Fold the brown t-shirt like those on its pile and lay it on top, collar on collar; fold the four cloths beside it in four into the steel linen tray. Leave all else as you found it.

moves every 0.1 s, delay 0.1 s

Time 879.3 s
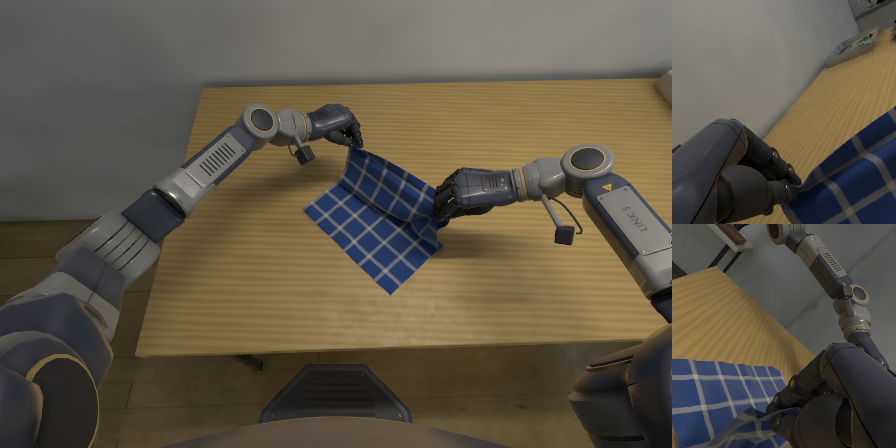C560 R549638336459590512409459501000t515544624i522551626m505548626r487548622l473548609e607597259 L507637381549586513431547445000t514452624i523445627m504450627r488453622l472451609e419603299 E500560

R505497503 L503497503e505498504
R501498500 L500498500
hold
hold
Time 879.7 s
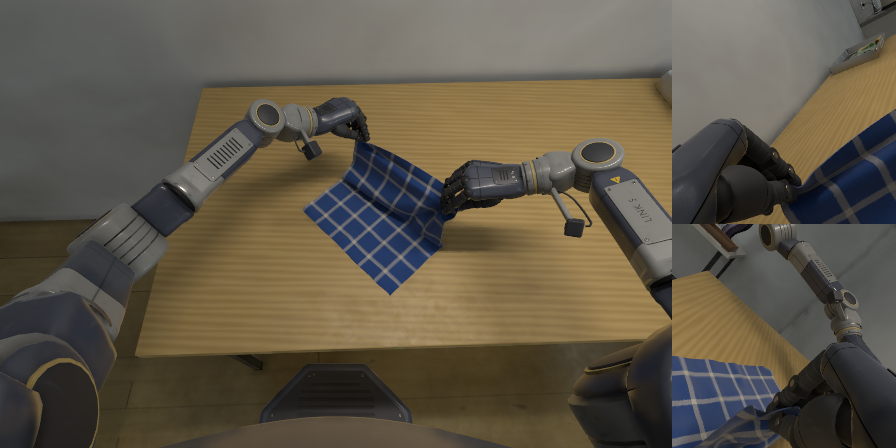C560 R551637338457589512410456500000t515544624i522551626m505548626r487548622l473548609e607597260 L509636383550585515432550446000t514452624i523445627m504450627r488453622l472451609e420602299 E500560

R496502496500501498500 L496502497500500501500
R493505493500501497500 L493505494499500502500
R489509489500500496500 L489508490498500502500
R487511487500500495500e498506493 L487510487497500503500
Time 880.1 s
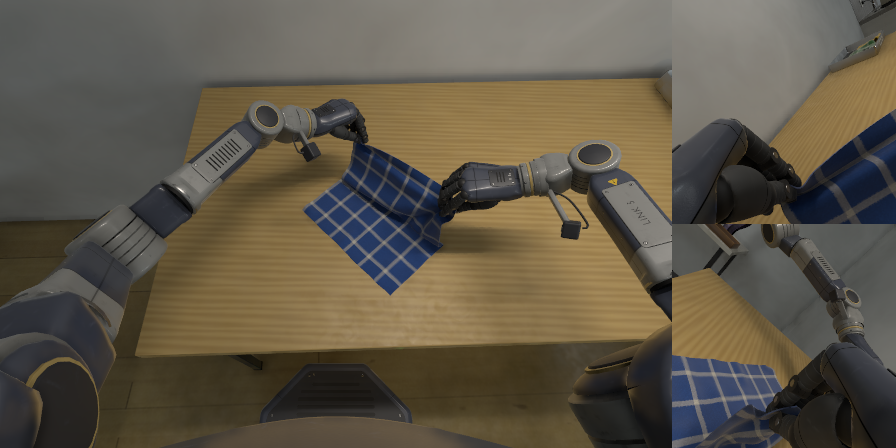C560 R549639336459591512409459501000t515544624i522551626m505548626r487548622l473548609e607598258 L507637382549586514431548445000t514452624i523445627m504450627r488453622l472451609e418603298 E500560

R484513484500500493500e498506492 L485512485497500503500
R483514483500500492500 L484514484497500504500
R482514483500500492500 L484515484496500505500
R482514482500501492500 L484515484495500505500
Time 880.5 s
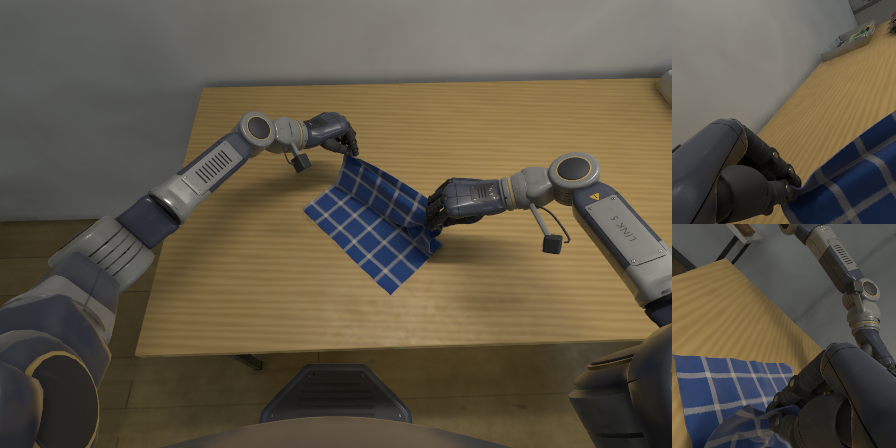C560 R543645330468594512405468500000t515544624i522551626m505548626r487548622l473548609e607599255 L501643376544589510429542443000t514452624i523445627m504450627r488453622l472451609e413604294 E500560

R482515482500501491500 L483515484494500505500
R482515483500500491500 L484515484494500506500e489497496
R483515484500500491500 L484516485494500506500e490496497
R484515484500500491500 L485517486495500506500e492497497
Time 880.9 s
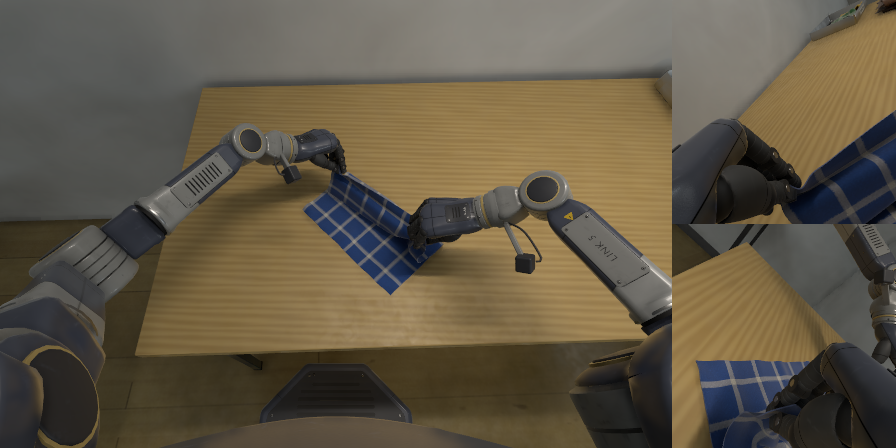C560 R536652324481597511402480500000t515544624i522551626m505549627r487548622l473548609e607599254 L494650369537593503426531440000t514451624i523445627m504450627r488453622l472451609e408604292 E500560

R485513485500500492500 L487517487495500506500
R487511487500500492500 L488515489495500506500
R490509490500500494500 L491512491495500505500
R493507492500501496500 L493509494497500503500
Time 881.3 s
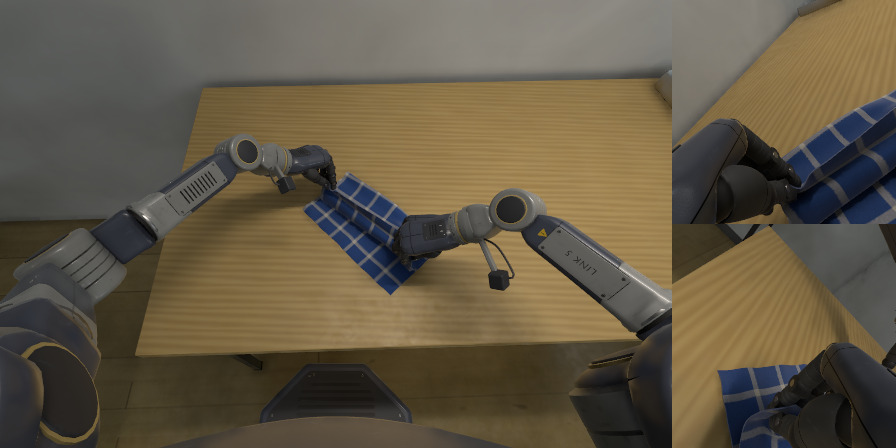C560 R531657318492599511400492500000t515544624i522551626m505549627r487548622l473548609e607598256 L489657364530595495424521438000t514451624i523444627m504450627r488453622l472451609e406603291 E500560

L496505497498500502500
R498501497500500499500
hold
hold
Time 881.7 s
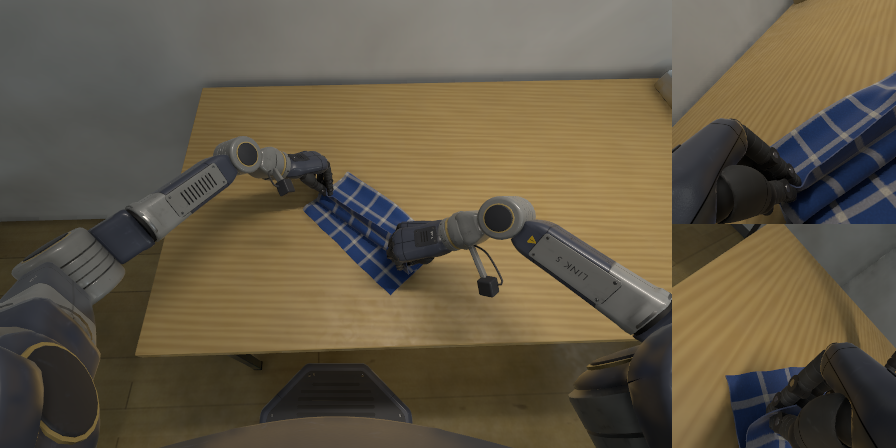C560 R529659317495599511400495501000t515544624i522551626m505549627r487548622l473548609e607598257 L488659363528596493424517437000t514451624i523444627m504450627r488453622l472451609e406603291 E500560

Ri496477488 L498500499t506463479i496526488
R499500498t504523488i498486493m500495495r500504501l499505501 Lt504477488i497516493m500506495r499494500l499494501
R499501497t501500497i499503498m499509498r499514501l498513501 L498500498500500501500t502505499i498499498m500490498r499484501l498485501
R499501497t500483501i498515500m499516499r500518500l499520501 L498500498t501524501i499486498m500483499r500477500l499478501
Rt500479501i497517500m499514499r501514499 L498500498499500501500t502523501i499486499m501484499r500481500l500484500
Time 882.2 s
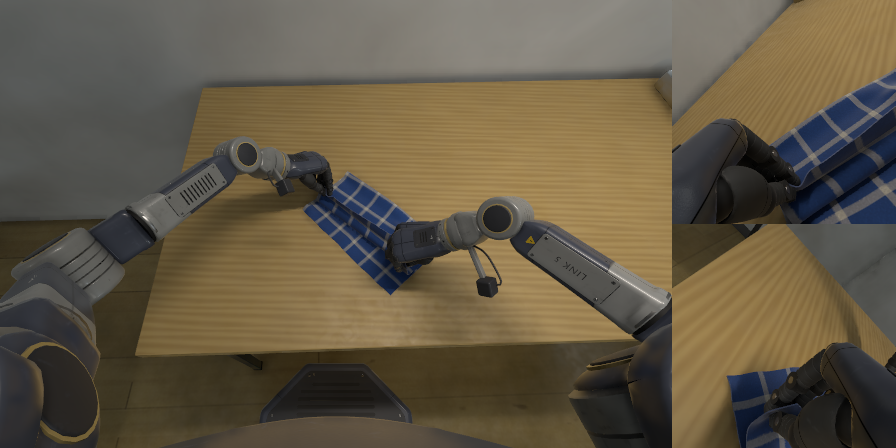C560 R529659317495599511400495501000t515545622i524553625m504555625r487556622l471556610e607598256 L487659363527596493424517437000t514453623i521441627m503444626r487443622l471442610e406603291 E500560

R498500498t501479502i497516500m500513500r501510499l501508499 Lt501526500i500486499m501486499r501489499l501492499
R498501498t500491501i499506500m500506500l501505499 L500501498t500511500i500494500m500493499l502495499
Rt500498500r500502500 Li500499500m500497500l501496499
R499501498t500502500 L499500498499500501500t499499500
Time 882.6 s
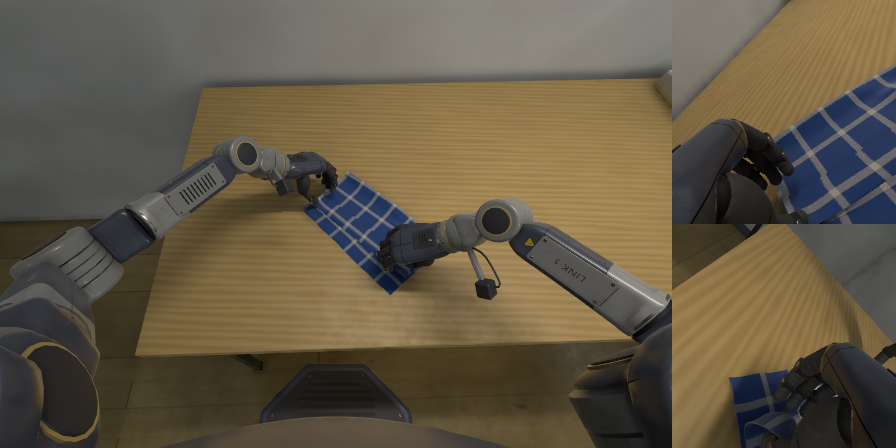C560 R529660316495599511400495501031t515523624i521570625m504569625r488569621l472569609e607599256 L487660362526596492424516437036t515479624i521428625m504428625r488428622l472428610e406603291 E500560

Ri500499500m500499500 L499500498
R499501498 L499500498
hold
R499500499
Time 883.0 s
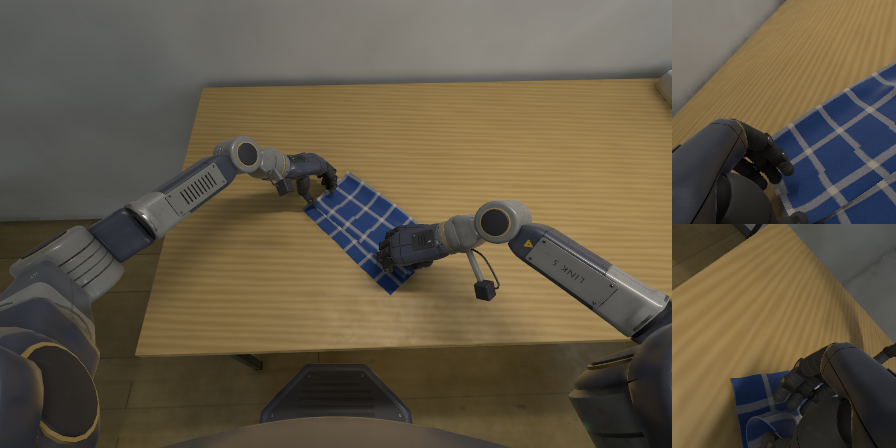C560 R529660316495599511400495501028t515525624i521569625m504568625r488569621l472571609e607599256 L487660362525596491424514437034t515478624i521429626m504428625r488428622l472426609e406603291 E500560

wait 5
L500500499
hold
hold
hold
R498500497 L498500497
R495501495 L495500494
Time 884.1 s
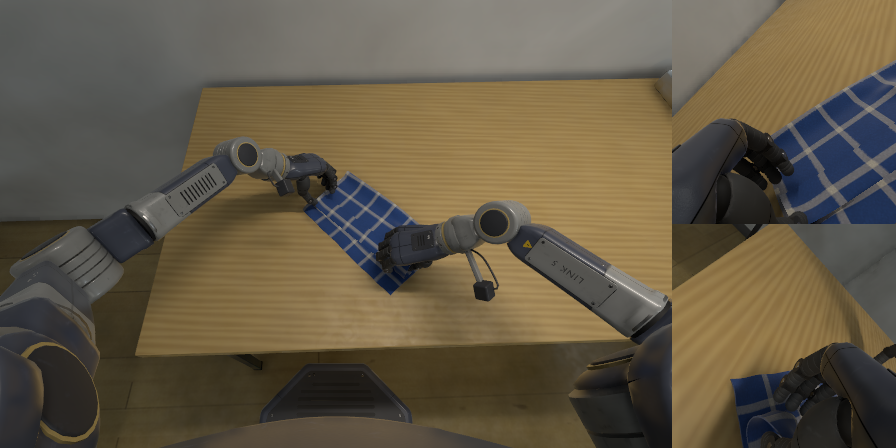C560 R528660316495599511400495501028t515525624i521569625m504568625r488569621l472571609e607599256 L487660362525596491424514437034t515478624i521429626m504428625r488428622l472426609e406603291 E500560

R493501493 L492501492
R491500491 L491501490
R490500490 L489501488
R490500490 L488500487e490500490
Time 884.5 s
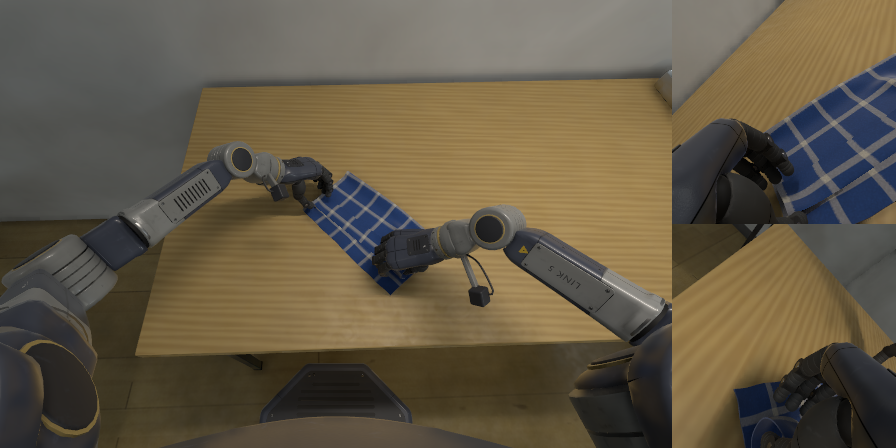C560 R525661313495599511400495501028t515525624i521569625m504568625r488569621l472571609e607600256 L483661358525596491424514437034t515478624i521429626m504428625r488428622l472426609e403604286 E500560

R490499490e497505498 L487499487
R489499489 L486498487
R490498490 L487497486
R491496491 L488496488
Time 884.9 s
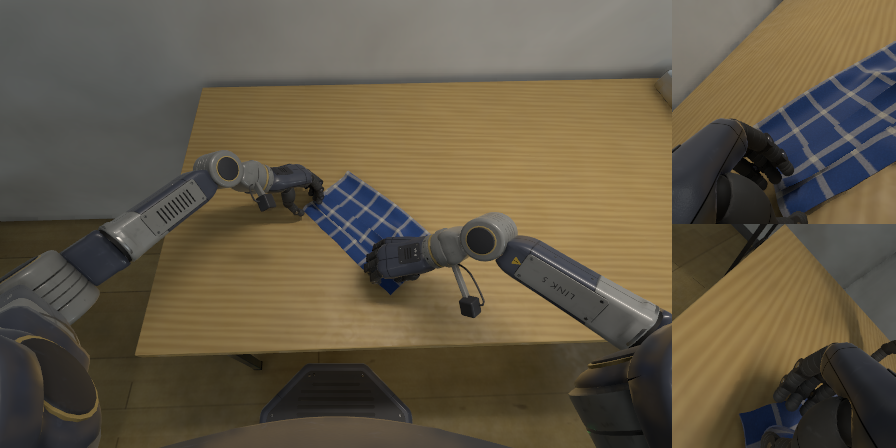C560 R521661309495599511400495501028t515525624i521569625m504568625r488569621l472571609e606601255 L478660353526596491424514437034t515478624i521429626m504428625r488428622l472426609e398605280 E500560

R494494493 L492495491
R497492496 L495493495
R499490498 L497489497
R499487498 L498487498
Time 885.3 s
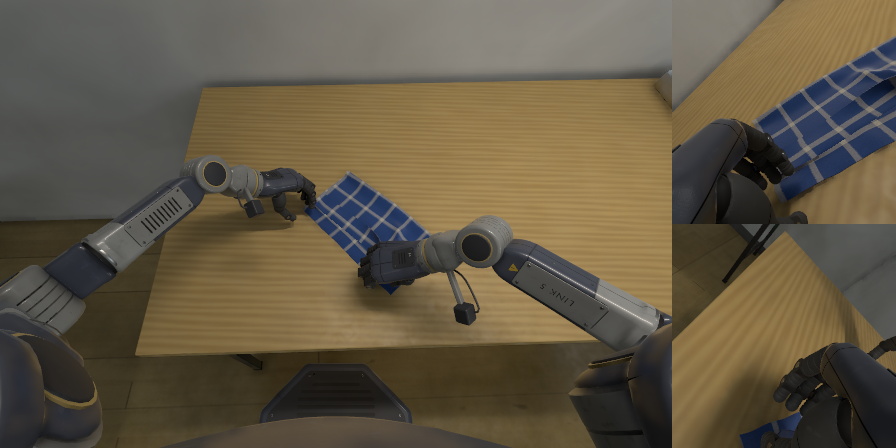C560 R519658307495599511400495501028t515525624i521569625m504568625r488569621l472571609e606600255 L474658350525596491424514437034t515478624i521429626m504428625r488428622l472426609e395604278 E500560

R499484498 L499483498
R499482498 L499481498
R499481499 L499480498e493489505
R500481499 L499481498
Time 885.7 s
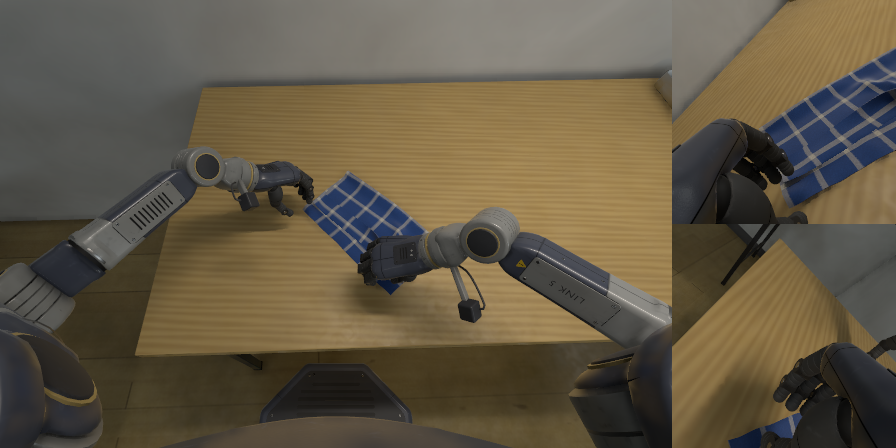C560 R518651306495599511400495501028t515525624i521569625m504568625r488569621l472571609e607598256 L474651350525596491424514437034t515478624i521429626m504428625r488428622l472426609e392601278 E500560

R500484499 L499484499
R500488499 L500488499
R500494499 L500494499
hold
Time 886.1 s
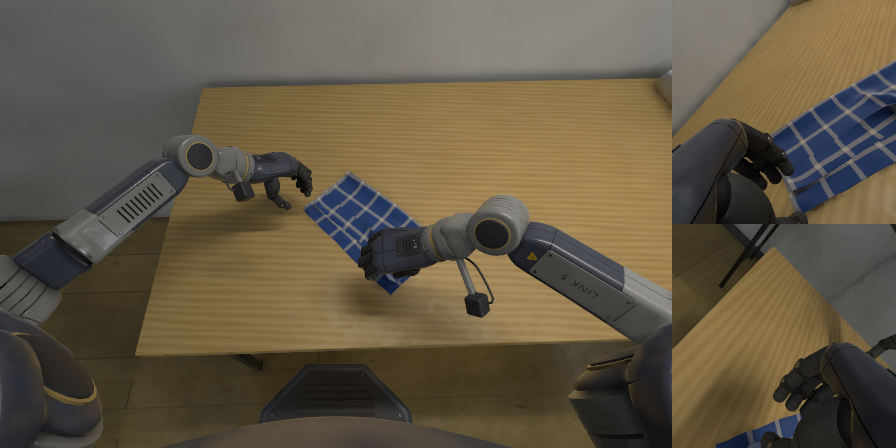C560 R518645306495599511400495501028t515525624i521569625m504568625r488569621l472571609e608597257 L474645350525596491424514437034t515478624i521429626m504428625r488428622l472426609e391599279 E500560

L500499499
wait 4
R501500500
hold
hold
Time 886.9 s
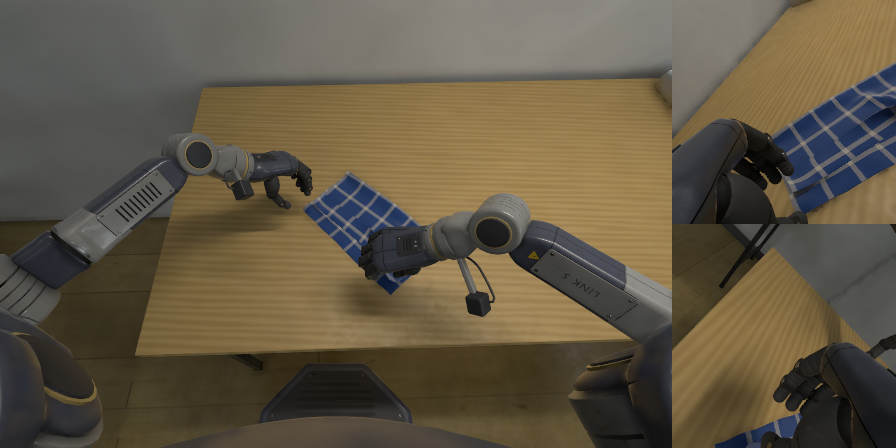C560 R518645307495599511400495501028t515525624i521569625m504568625r488569621l472571609e608597257 L474644350525596491424514437034t515478624i521429626m504428625r488428622l472426609e391599279 E500560

hold
R499499499
R498498499
R496497499501499502500
R494496499501498504500
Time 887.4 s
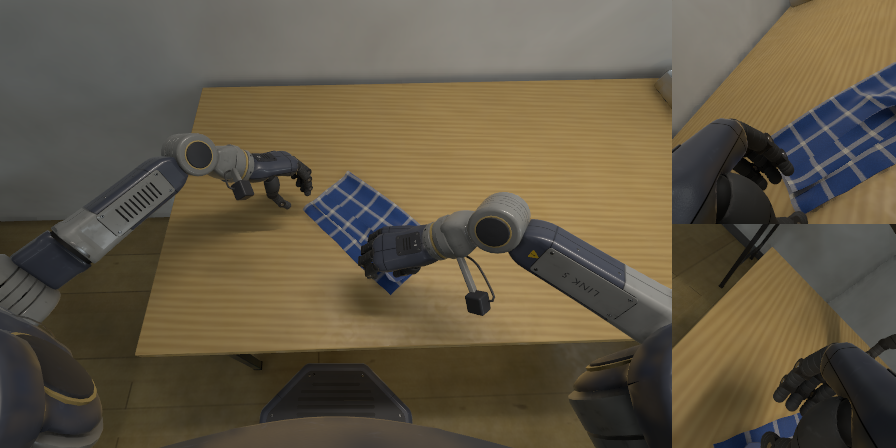C560 R518644307494599511400494500028t515525624i521569625m504568625r488569621l472571609e608597258 L474645350525596491424514437034t515478624i521429626m504428625r488428622l472426609e391599279 E500560

R492494499501498506500e499501500
R489492501502497508500e500499501
R487490502503497510500e500499502
R486487503503497511500e500500502
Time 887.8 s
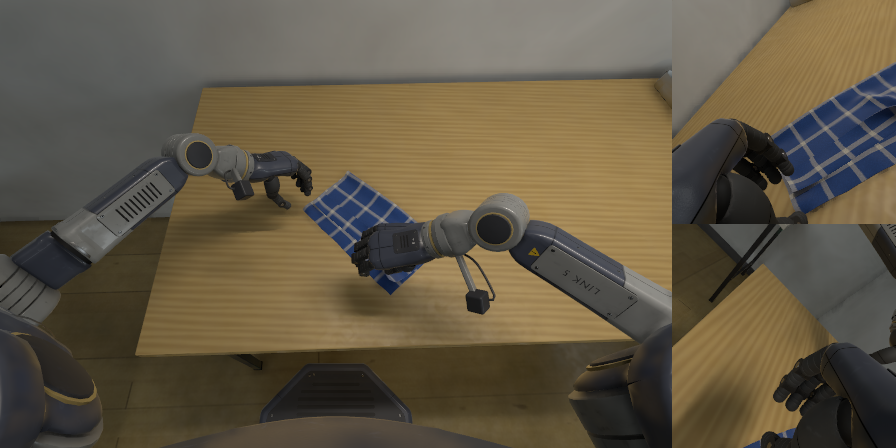C560 R512641308482597514402482496028t515525624i521569625m504568625r488569621l472571609e608597258 L474645350525596491424514437034t515478624i521429626m504428625r488428622l472426609e391599279 E500560

R485485504503498512500e500500502
R484483506504499514500e499499502
R484481509506499515500e499500501
R485478512507501516500e499500502
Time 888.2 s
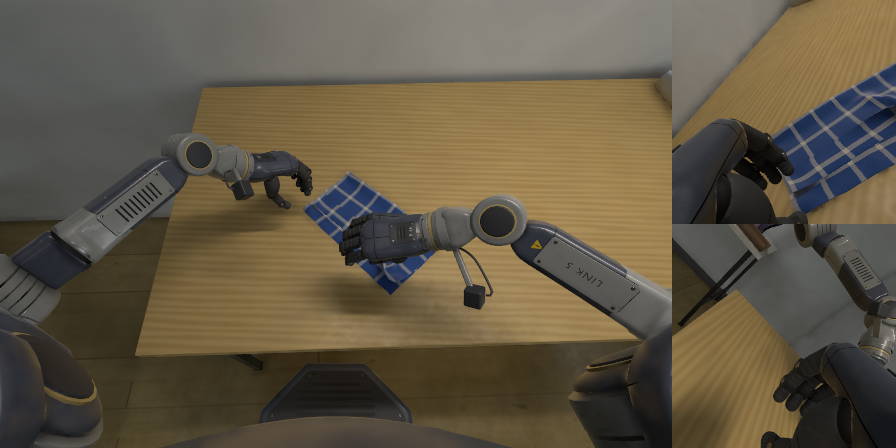C560 R505634311463591519407464492028t515525624i521569625m504568625r488569621l472571609e608597258 L474645350525596491424514437034t515478624i521429626m504428625r488428622l472426609e391599279 E500560

R486476516507503516500e500500502
R489475520507505516500e499500503
R492474524508507516500e499501502
R496475528508510515500e499501502
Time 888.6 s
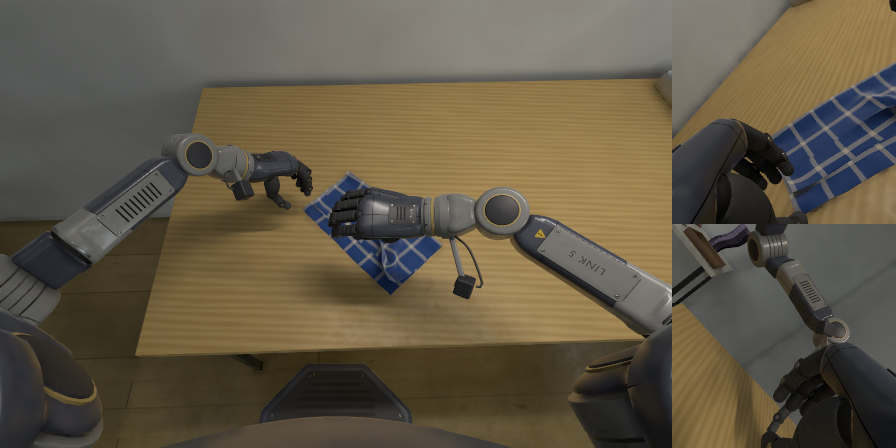C560 R499622320444577532418443493028t515525624i521569625m504568625r488569621l472571609e608596259 L474645350525596491424514437034t515478624i521429626m504428625r488428622l472426609e391599279 E500560

R501477532508513513500e499501502
R506480535508515511500e499501502
R511484538506517509500e499501502
R516489540505519507500e499500502
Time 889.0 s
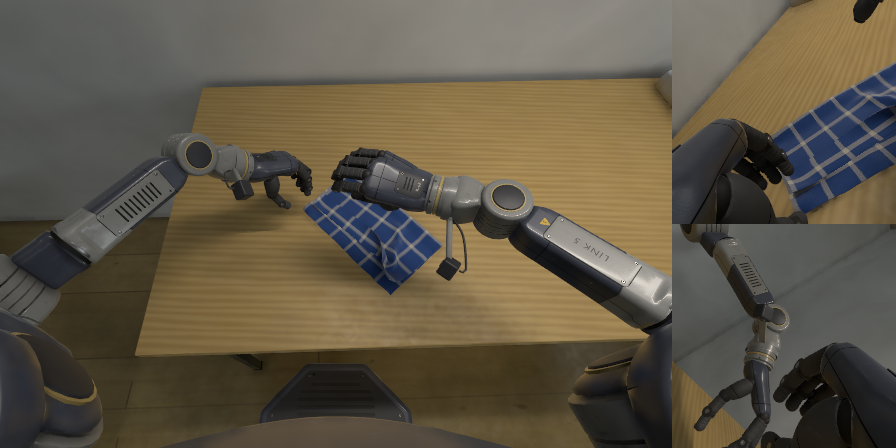C560 R502613337442563552428431503028t515525624i521569625m504568625r488569621l472571609e608595261 L474644350525596491424514437034t515478624i521429626m504428625r488428622l472426609e391599279 E500560

R521495539503520504500e499500502
R526502538501521500500e499501502
R530507537499521497500e499500503
R534514534497520494500e499499504
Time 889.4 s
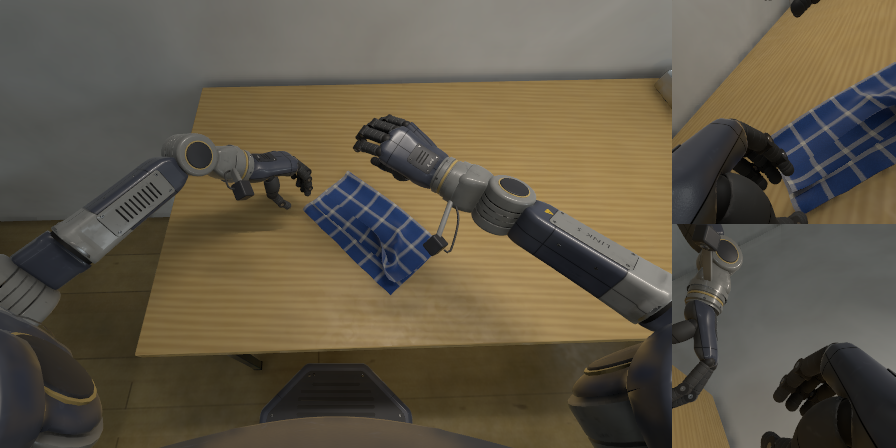C560 R514614355460562568433430524028t515525624i521569625m504568625r488569621l472571609e608595262 L474645350525596491424514437034t515478624i521429626m504428625r488428622l472426609e391599279 E500560

R538520530495519490500e500498504
R541525525493518486500e501496505
R544532520489516482500e501495506
R541533511487512481500e501495506
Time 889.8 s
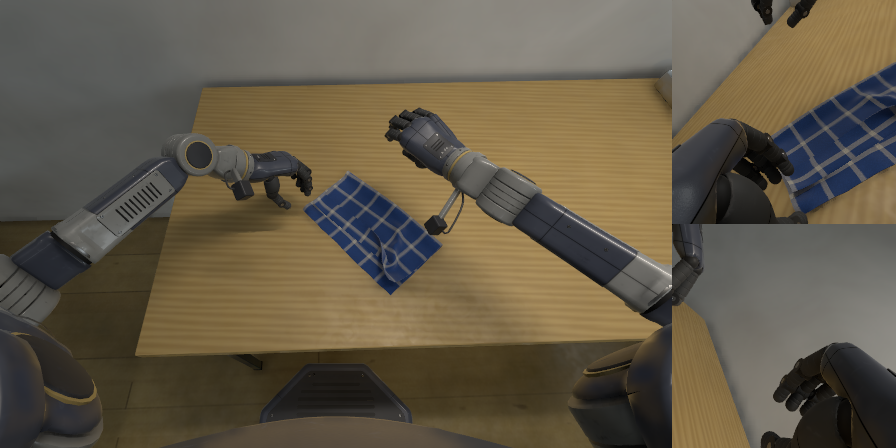C560 R532625366491574567430448549028t515525624i521569625m504568625r488569621l472571609e609593263 L474645350525596491424514437034t515478624i521429626m504428625r488428622l472426609e391599279 E500560

R535531501485507482500e502494506
R531530493483503483500e502494506
R525528487482499484500e501494506
R519525481482495486500e501493507
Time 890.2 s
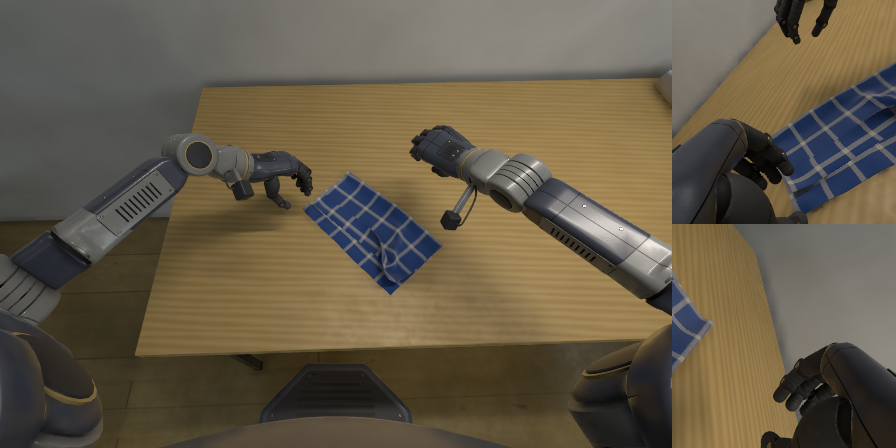C560 R547639364515587546423481561028t515525624i521569625m504568625r488569621l472571609e610591265 L474645349525596491424514437034t515478624i521429626m504428625r488428622l472426609e391599279 E500560

R513521477481491489500e501494507
R508517474481488492500e501494507
R503512473483486494500e501494507
R500508472484485496500e501494506
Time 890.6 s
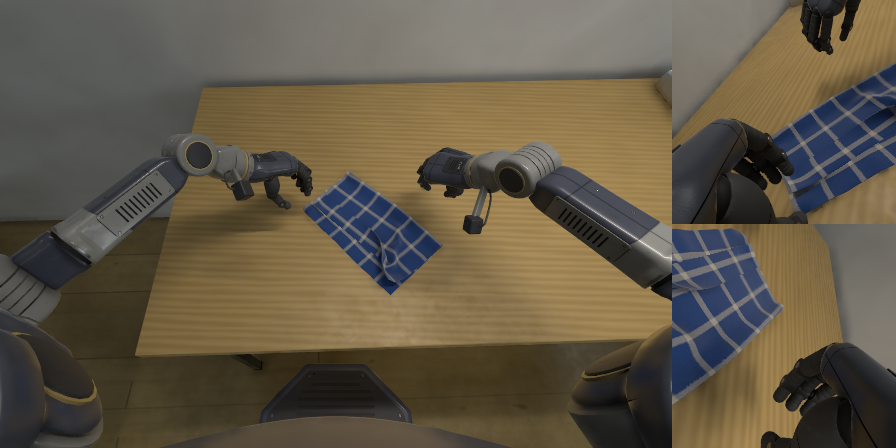C560 R551647352521595525413507549028t515525624i521569625m504568625r488569621l472571609e610588267 L474645349525596491424514437034t515478624i521429626m504428625r488428622l472426609e391599279 E500560

R498503473485484499500e500495506
R495499474487483502500
R493496475489483503500 L500500499
R493494478491484504500
